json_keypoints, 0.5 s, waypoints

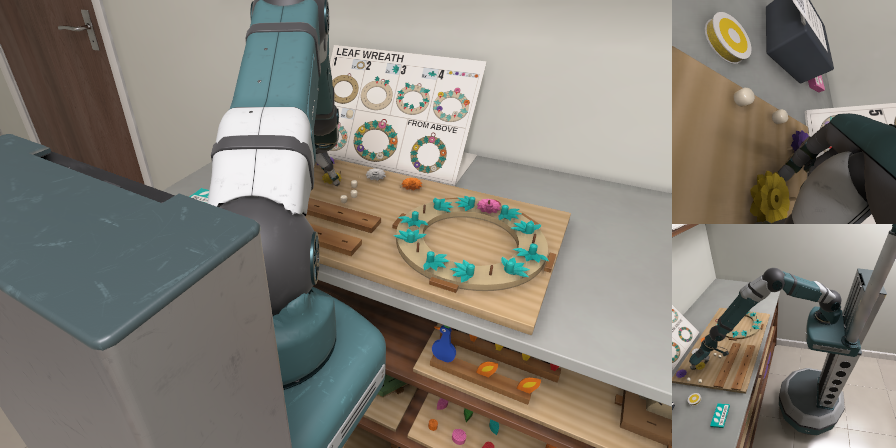R 676 332 36, 27 -20 -94, 61 80 0, 29, tips 15 16 124, 15 76 125, 6 44 68. Base. Camera -195 -259 595, 69 46 -56, 54 -84 -3
{"arm": {"points": [644.3, 356.8, 149.0, 661.7, 312.8, 36.0, 691.3, 351.7, 36.0], "thumb": [14.7, 15.8, 124.3], "index": [14.9, 75.7, 125.4], "middle": [6.4, 43.7, 68.0]}, "base": [0.0, 0.0, 0.000]}

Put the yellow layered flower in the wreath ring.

{"arm": {"points": [640.3, 337.1, 191.9, 661.9, 298.8, 78.9, 682.8, 326.3, 78.9], "thumb": [15.5, 22.9, 123.6], "index": [15.7, 68.2, 124.6], "middle": [6.4, 44.7, 64.2]}}
